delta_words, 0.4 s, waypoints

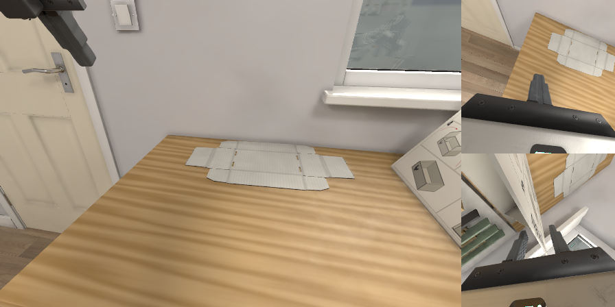R 597 107 339, -31 72 63, -85 -50 16, 44. L -210 27 340, 2 83 55, 100 0 -4, 0. Base. Camera 1143, 0 48 88, 100 0 0

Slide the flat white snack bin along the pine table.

R left 5 up 67 near 23 tipaway 1 ccw 3 tipright 4 open 6 L right 30 down 35 away 43 tipnear 2 cw 1 B500500500
